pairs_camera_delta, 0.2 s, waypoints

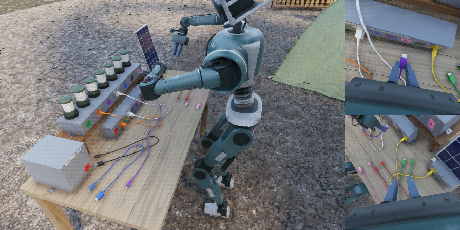R 25 -407 1498, -28 92 27, -73 -39 56, 25. L -134 -118 1369, -31 69 66, 31 -58 75, 17. Base. Camera 813, -5 -79 -61

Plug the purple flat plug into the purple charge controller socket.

R: position x=+0 y=+0 z=+0 | L: position x=-15 y=+23 z=+13 rotation rx=+0.3 ry=+0.2 rz=+0.4 grip=-17
